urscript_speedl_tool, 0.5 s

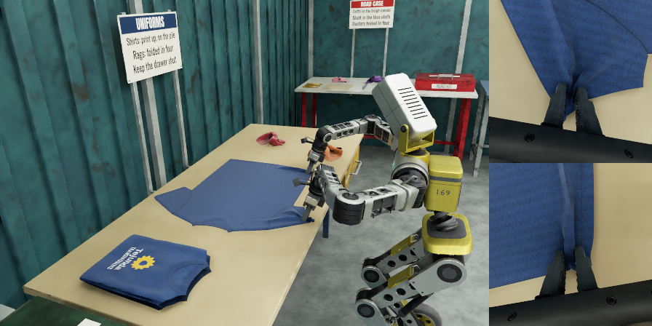R 281 784 1806, -32 94 15, 40 -1 92, 14. L 200 784 1357, -32 94 14, 40 0 92, 15. Base. Camera 1620, -2 37 93, 100 5 0

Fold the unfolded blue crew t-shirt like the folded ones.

speedl(in_tool([0.001, -0.012, 0.000, 0.01, 0.00, 0.01]), a=5) # right
rq_move(238) # right
speedl(in_tool([0.002, -0.001, 0.001, -0.02, -0.01, -0.01]), a=5) # left
rq_move(240) # left
set_base([0.000, 0.000, 0.000])
